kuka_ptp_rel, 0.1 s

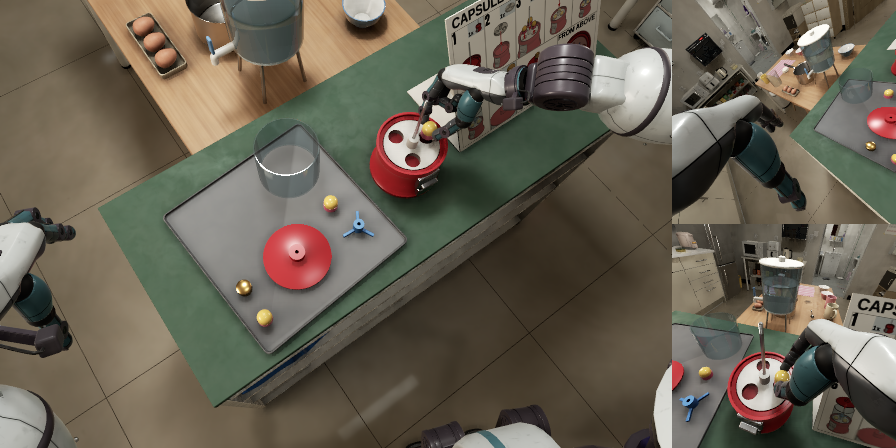R joints 124 37 -84 108 74 -55 65, 737 83 142, -16 41 -90, 94 35 0, 9, tips 22 37 153, 23 78 155, 9 55 78. L joints 30 76 56 102 82 -106 0, 493 696 326, 0 0 -100, -100 0 0, 119, tips 21 14 152, 30 -130 154, 6 -130 154. Torso joints 331. Camera 271 401 962, 34 -10 -93, -21 -98 3

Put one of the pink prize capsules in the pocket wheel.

R: GRIP(0.0)
R: SET_thumb({thumb_x -0.5, thumb_y -1.6, thumb_z 0.5})
R: SET_index({index_x -0.5, index_y 2.0, index_z 0.5})
R: SET_middle({middle_x 0.0, middle_y -0.1, middle_z 1.6})
